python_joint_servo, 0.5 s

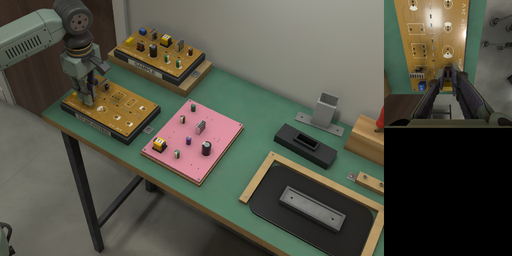R joints -83 100 81 91 80 99 67, 660 317 921, 0 0 -100, -98 -22 0, 14. Torso joints 618. Camera 250 -435 1728, 49 45 -75, 71 -71 4
arm.servo_j([-1.444, 1.744, 1.406, 1.597, 1.391, 1.730, 1.171])
arm.gripper.move(0.014)
torso.move(0.618)

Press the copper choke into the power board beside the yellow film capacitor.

arm.servo_j([-1.444, 1.740, 1.404, 1.597, 1.395, 1.733, 1.170])
arm.gripper.move(0.007)
